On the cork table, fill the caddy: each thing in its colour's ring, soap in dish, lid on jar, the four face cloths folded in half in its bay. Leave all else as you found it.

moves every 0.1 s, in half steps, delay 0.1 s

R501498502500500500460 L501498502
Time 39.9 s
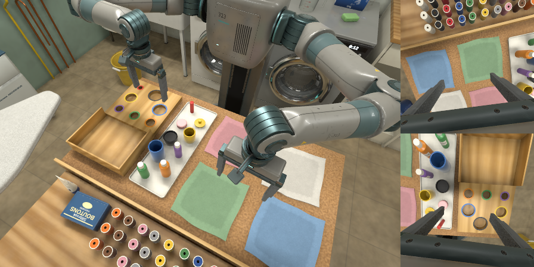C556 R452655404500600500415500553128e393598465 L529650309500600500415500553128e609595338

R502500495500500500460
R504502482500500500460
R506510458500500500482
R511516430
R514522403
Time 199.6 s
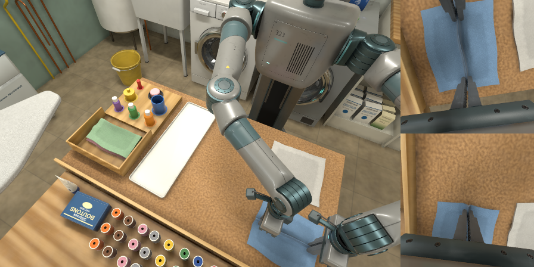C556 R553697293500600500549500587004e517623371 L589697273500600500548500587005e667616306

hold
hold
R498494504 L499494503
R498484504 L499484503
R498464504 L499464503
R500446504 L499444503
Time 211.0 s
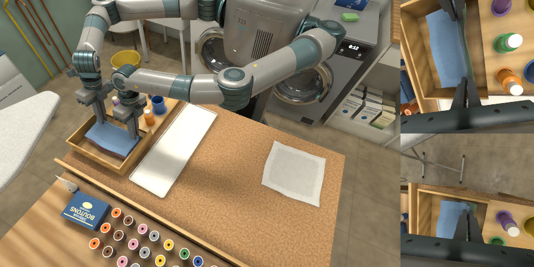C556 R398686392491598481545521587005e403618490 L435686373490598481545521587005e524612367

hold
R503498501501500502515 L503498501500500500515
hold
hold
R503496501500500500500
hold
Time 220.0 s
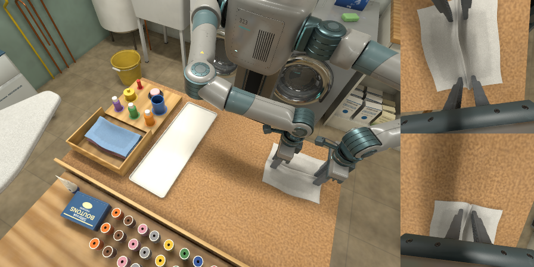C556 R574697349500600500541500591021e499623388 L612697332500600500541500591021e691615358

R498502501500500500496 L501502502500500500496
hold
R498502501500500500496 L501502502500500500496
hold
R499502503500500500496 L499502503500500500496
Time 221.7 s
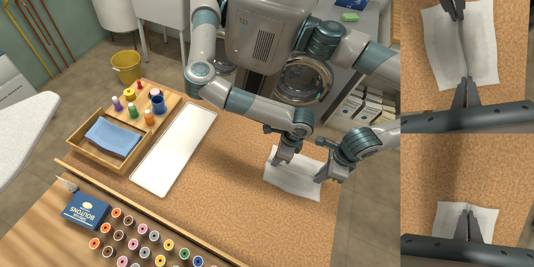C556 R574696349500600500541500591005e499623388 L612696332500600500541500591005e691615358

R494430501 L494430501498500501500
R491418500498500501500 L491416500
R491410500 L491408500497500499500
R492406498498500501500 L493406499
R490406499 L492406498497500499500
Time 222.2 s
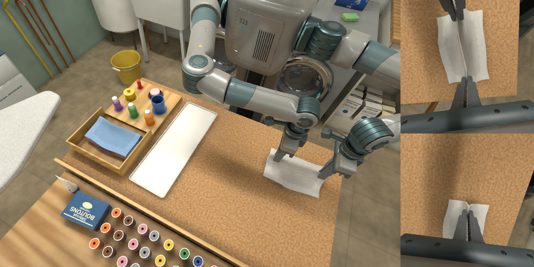C556 R573684348500600499541501591005e498615388 L611684331499600499541501591005e692613359

R490406499498500501500 L490406499e491478492
R487408501 L487410501498500501500e487476489
R482414501497500502500 L482414501498500501500
R474422503 L476422502498500501500
R467430503497500502500 L469428502498500501500
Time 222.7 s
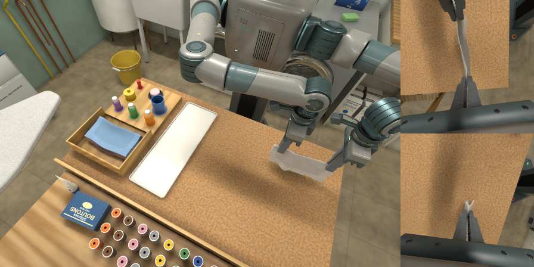C556 R571666348499600498541502591005e496604389 L609666331499600498541503591005e690609357

R457438506497500502500 L457436506497500502500
R447444507497500502500 L447444507
R430454510495500503500 L430454510495500503500
R415462512495502503500 L414462510494502501500
R398474514495502503500 L398474514494502501500e417468439
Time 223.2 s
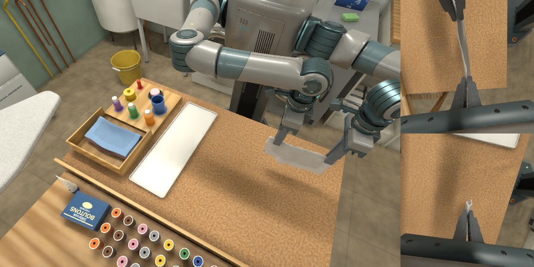C556 R563654348498600495541505591005e489597391 L600654331497600496541505591005e683605350

R385482517496502505500 L387484516493502504500e408466439
R377490519494500506500 L379490518493500504500
R376492520494500506500 L376492517493500504500
R377496522493500504500 L375494518493500504500
R376496520493502504500 L375494518493502504500
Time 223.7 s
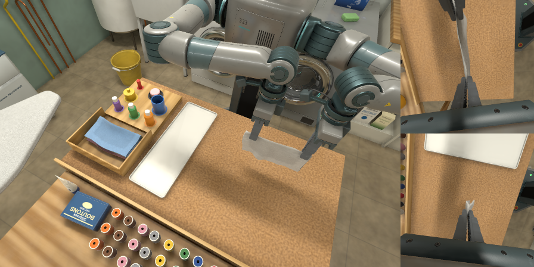C556 R541651351496600491542510590005e470594397 L579651333496600491542509590005e665598338

R376496520493502504500 L373494519491502505500
R376496520493502504500 L375494518491502505500e382474461
R376494520494502506500 L375496518491502505500
R376494520494502506500 L375496518492502507500
R374494521494502506500 L375494518492502507500
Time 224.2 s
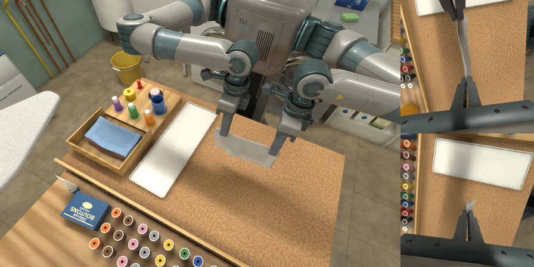C556 R517650354493599487542515589005e450595408 L554650336494599487542515589005e641593329

R374496521493502504500 L375494518491500505500
R373496519493502504500 L373494519491500505500
R376496520493500504500 L374496521493500504500
R376494520493500504500 L376496520493502504500
R376494520491500505500 L376496520491502505500e378486507
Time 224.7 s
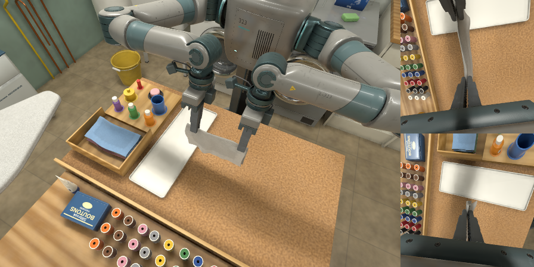C556 R493650357491598482543520588005e434596421 L530650339491598482542520588005e616590325

R375494518491502505500 L375494518491502505500
R376494520491502505500 L375494518491502505500
R376494520491502505500 L375494518491502505500
R376494520491502505500 L376494517491502505500
R376494517493502504500 L376494517491500505500
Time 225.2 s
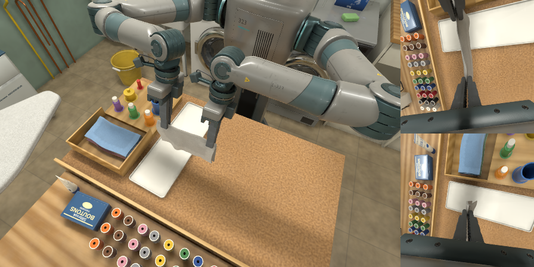C556 R469649360488597477542525587005e421599438 L505649342489597478543525587005e592588328

R376494517493502504500 L376494517492500507500
R377494519493500504500 L376494517492502507500e390496541
R377494519491502505500 L375494515492502507500
R377494519491502505500 L375492515491502505500
R377494519491502505500 L378494516491502505500
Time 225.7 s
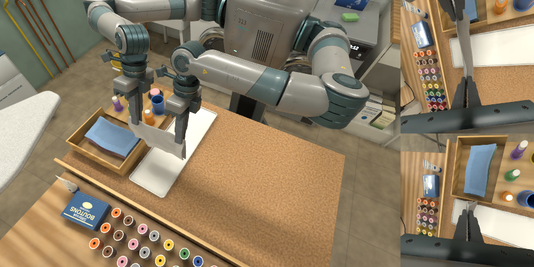C556 R444648363486595473542530585005e412601454 L481648345487596474543530586005e570587335

R376494517491502505500 L378494516491502505500
R376494517491500505500 L378494516490502506500
R378494516492500507500 L377492514
R379494518494500506500 L377492514491500508500e397506579
R379494518494502506500 L377492514491500508500
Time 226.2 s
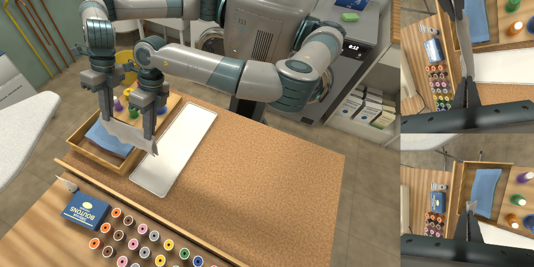C556 R420648366484593468542536583005e407604467 L456648348485594469543534584005e549588347

R379494518491502505500 L380494515491502508500
R383496516491502505500 L384496515491502505500
R390498516491502505500 L391500514491502505500
R411510513 L412510511
R434524510 L435524507
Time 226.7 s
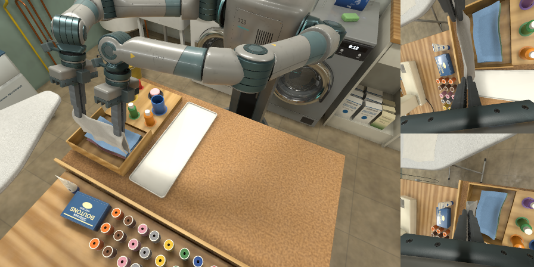C556 R396647369482592464542540581005e405606476 L433647351482592465542539582005e530590365

R462544506e498516513 L463542503496500505500
R481556504e497522511 L482556501e481536520
R494562506 L497564502
R502560508500500500500 L504560507500502500500
R509554516503500498500 L509554516503502498500
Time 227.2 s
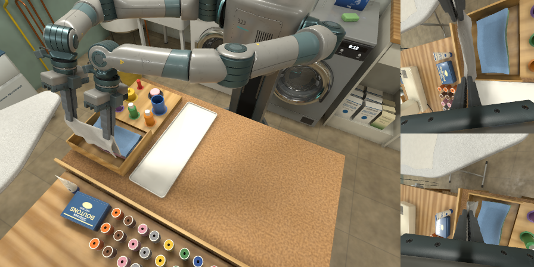C556 R387656371480591463542542581005e404609479 L423656352481591463541542581005e522596373

R513546523507500496500 L515548522507500496500
R517540527509500495500 L517542527509500495500
R519538530510500494500 L519538530510500494500
R520538532510500494500 L520536532512500493500
R519536533512500493500 L521536534512500493500
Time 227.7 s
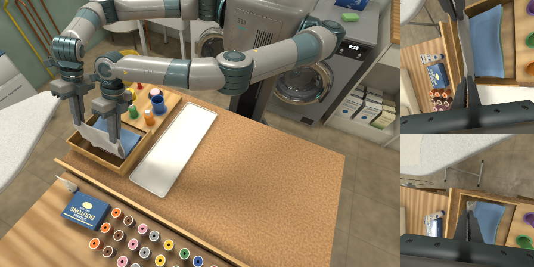C556 R389666375483593467543537582005e404613481 L425665356482593467543538582005e523601371

R519534533512500493500 L520534532512500493500
R518532531512500493500 L520534532513500495500
R520530532512500493500 L520532532513500495500
R520530532513500495500 L520530532512500493500
R520528532513500495500 L520528532510500494500
